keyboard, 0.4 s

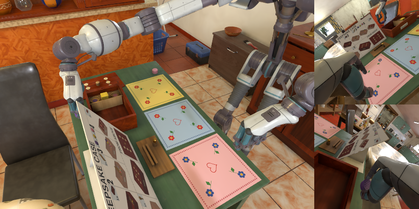R -320 574 599, -6 100 -1, 19 0 -98, 22, tips 22 28 153, 23 85 154, 9 56 79. L 306 542 408, -1 100 1, 95 0 31, 32, tips 21 -22 153, 22 -95 155, 8 -55 93. Base. Camera 695, 0 67 74, 100 0 0

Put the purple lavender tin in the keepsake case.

R> d4 r12 w85 e10 x15
